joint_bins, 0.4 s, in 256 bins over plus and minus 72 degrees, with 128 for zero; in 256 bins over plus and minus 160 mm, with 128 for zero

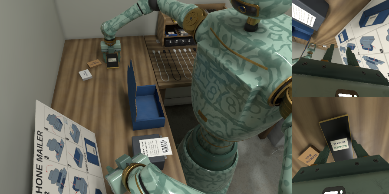R joints 45 89 -65 80 114 -73 -64, 346 -634 15, -1 -2 -100, -96 28 0, 72. L joints 80 43 -70 92 121 -69 -19, 565 106 184, 15 -69 -70, 98 22 0, 38. Torso joints 297. Base. Camera 623 392 766, -31 -62 -71, -91 42 3

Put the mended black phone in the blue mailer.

104 123 154 123 127 123 129 152 113 121 146 122 123 114 131 89 160 128 128 128
